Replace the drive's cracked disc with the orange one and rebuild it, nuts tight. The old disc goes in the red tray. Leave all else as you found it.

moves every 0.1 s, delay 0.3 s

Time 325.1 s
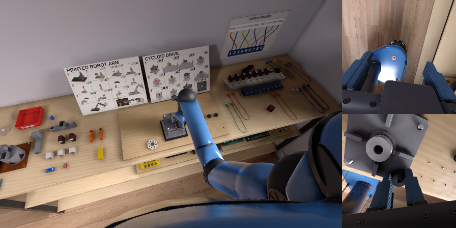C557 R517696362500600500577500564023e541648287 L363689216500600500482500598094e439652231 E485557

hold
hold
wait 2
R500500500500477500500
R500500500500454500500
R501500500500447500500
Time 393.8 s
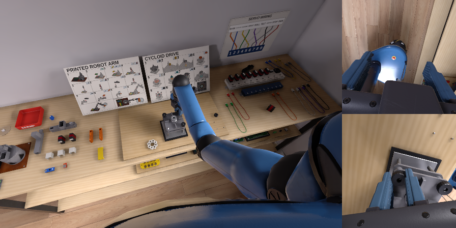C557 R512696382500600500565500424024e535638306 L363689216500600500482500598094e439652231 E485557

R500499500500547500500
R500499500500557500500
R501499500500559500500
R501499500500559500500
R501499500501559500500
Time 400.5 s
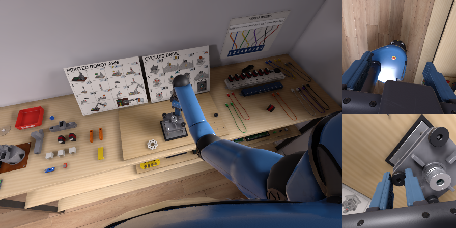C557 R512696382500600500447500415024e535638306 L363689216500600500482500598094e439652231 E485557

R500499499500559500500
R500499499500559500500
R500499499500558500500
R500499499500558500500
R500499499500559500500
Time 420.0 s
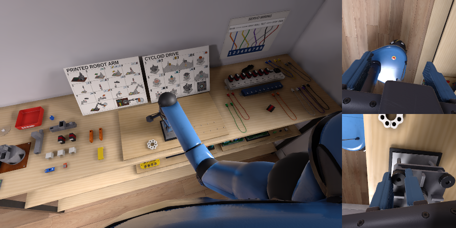C557 R497695357500600500459500591024e534647287 L363689216500600500482500598094e439652231 E485557

R500501500500559500500
R500501500500556500510
R500501500500535500506
hold
hold
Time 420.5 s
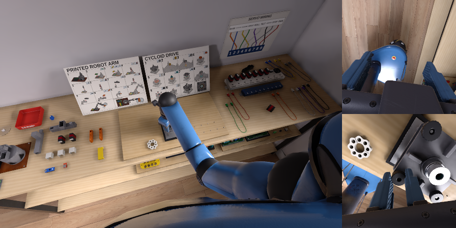C557 R497695357500600500563500578024e534647287 L363689216500600500482500598094e439652231 E485557

hold
hold
R500499500
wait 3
R500500500500476500500
R500500500500451500500
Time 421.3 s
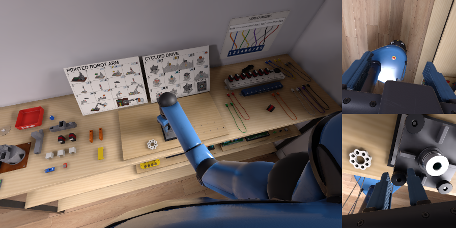C557 R497695357500600500577500563030e534647287 L363689216500600500482500598094e439652231 E485557

R500500500500442500500
R500500500500441500500
R500499500500441500500
R500499500500441500500
R500500500500441500500
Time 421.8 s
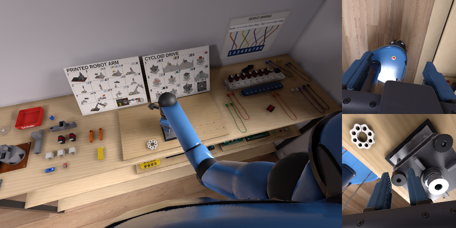C557 R497695357500600500518500598030e534647287 L363689216500600500482500598094e439652231 E485557

R501500499500442500500
R501500499500442500500
R500500500500441500500
R500500500500441500500
R500499500500441500500
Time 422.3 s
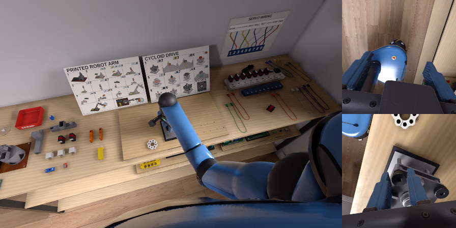C557 R497695356500600500419500559030e535647286 L363689216500600500482500598094e439652231 E485557

R500499500500442500500
R500500500500442500500
R500500500500441500500
R500500500500441500500
R500500500500442499500
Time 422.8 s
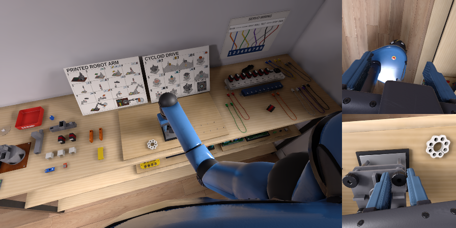C557 R497695356500600500412500453030e535647286 L363689216500600500482500598094e439652231 E485557

R500500500500442499500
R500499500500441500500
R500500500500441500500
R500500500500441500500
R500500500500445500470
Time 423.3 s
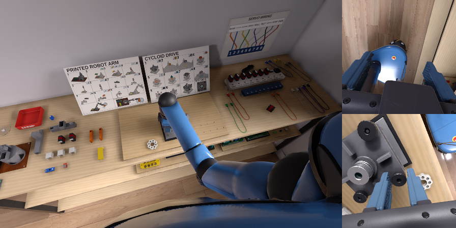C557 R497695357500600500504500400030e534647287 L363689216500600500482500598094e439652231 E485557

R501500500500467500500
R501500499500489500500
hold
R500499500500500500500
hold
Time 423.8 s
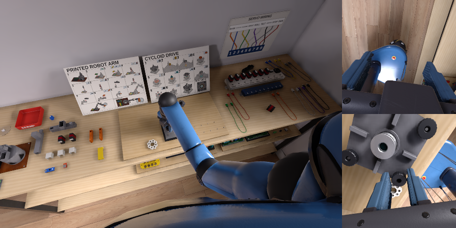C557 R497695357500600500579500438030e534647287 L363689216500600500482500598094e439652231 E485557

R500500499500504500500
R500500499500525500500
R500500499500547500500
R500500499500557500500
R500500500500558500500
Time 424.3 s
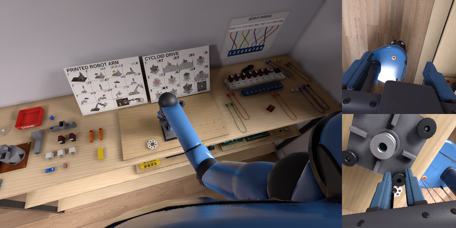C557 R497695357500600500574500433023e534647287 L363689216500600500482500598094e439652231 E485557

R500500500500559500500
R500500500500559500500
R500500500500559500500
R500500500500559500500
R500500500500558500500
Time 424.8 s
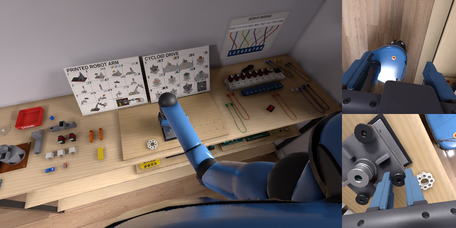C557 R497695357500600500475500403023e534647287 L363689216500600500482500598094e439652231 E485557

R500500500500558500500
R500500500500559500500
R500500500500559500500
R500500500500559500500
R500500500500559500500
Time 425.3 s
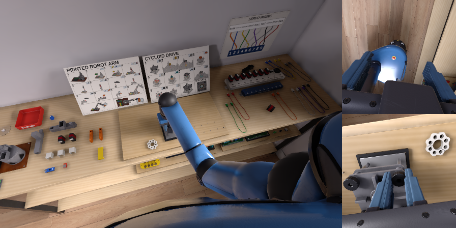C557 R497696357500600500402500480023e534647287 L363689216500600500482500598094e439652231 E485557

R501500500500559500500
R501500500500559500500
R501500500500558500500
R501500500500558500500
R501500500500559500500
